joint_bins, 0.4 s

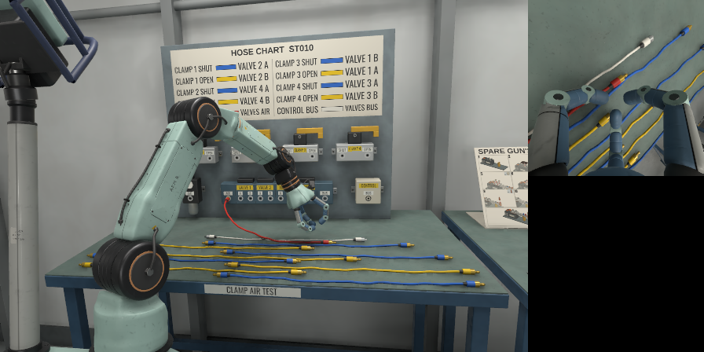R joints 30 23 90 -28 47 139, 444 -380 62, 0 -49 -87, -87 -43 24, 24, tips 0 -20 133, 17 10 133, -17 10 132. Torso joints 151. Base. Camera -706 -402 463, 97 16 -19, 15 -99 -4

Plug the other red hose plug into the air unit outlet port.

129 136 132 121 118 137 44 128 128 128 128 128 128 128 128 128 128 128 128 128
